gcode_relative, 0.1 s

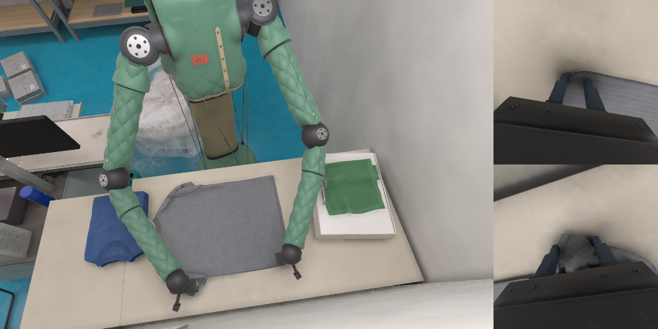R 884 -430 15, 13 -4 -99, -26 -96 1, 62. L 927 38 15, 0 0 -100, -21 -98 0, 32. Base. Camera 1015 -157 1313, -44 14 -89, 36 93 -3

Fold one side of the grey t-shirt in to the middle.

T1 G91 G1 X0.3 Y0.5 Z0.3 A-0.1 B0.1 C0.0 S51.6
T2 G91 G1 X-0.6 Y0.1 Z-0.2 A0.0 B0.0 C0.0 S27.2
